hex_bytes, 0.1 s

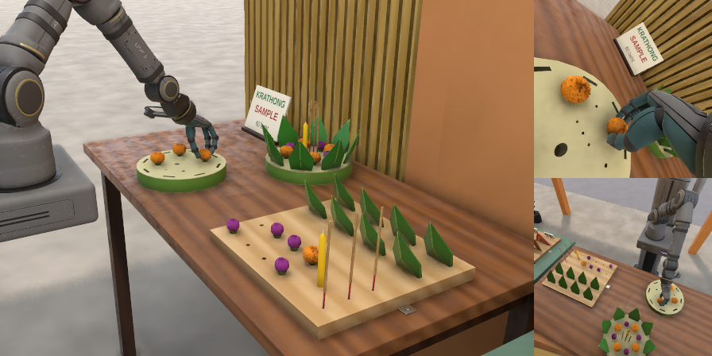R -163 469 1391, 13 99 -4, 62 -5 78, 26, tips 12 19 104, 18 57 106, 3 59 105. Base. Camera 507, 0 36 93, 100 0 0

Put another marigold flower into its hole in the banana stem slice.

800800800800800800DB88017D3806801817807800800800800800800
